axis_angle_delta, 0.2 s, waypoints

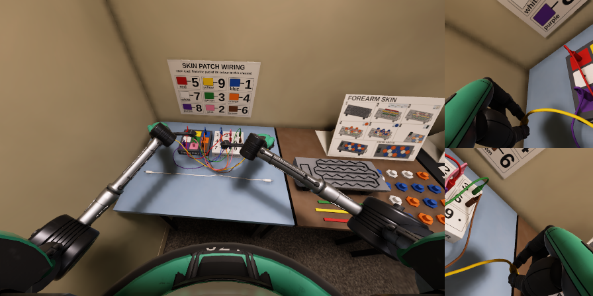R 478 -165 119, 4 -32 -95, 94 -31 15, 0, tips 14 36 125, 16 58 126, 7 45 65, -10 42 58, -22 41 52. L 547 272 123, 12 34 -93, -93 -30 -23, 0, tips 14 -36 125, 16 -58 126, 6 -45 65, -10 -42 58, -21 -41 53. Base. Head 0 49. Camera 89 0 618, 64 0 -77, 0 -100 0

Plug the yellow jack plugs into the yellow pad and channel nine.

right position: 3.4 2.7 4.0; rotation: 0.90 -0.34 -0.26 26.6; gripper: 0.0; thumb: 0.1 0.7 -0.2; index: 0.1 -0.8 -0.3; middle: 0.0 0.0 0.0; ring: 0.0 0.1 -0.1; little: 0.1 0.0 0.1
left position: 4.8 -4.5 3.8; rotation: -0.82 -0.38 0.42 30.3; gripper: 0.0; thumb: 0.2 -1.1 -0.3; index: 0.1 0.9 -0.3; middle: 0.0 0.0 -0.1; ring: -0.1 -0.1 -0.1; little: 0.0 0.0 -0.1
base: 0.0 0.0 0.0
head: -0.2 -0.7
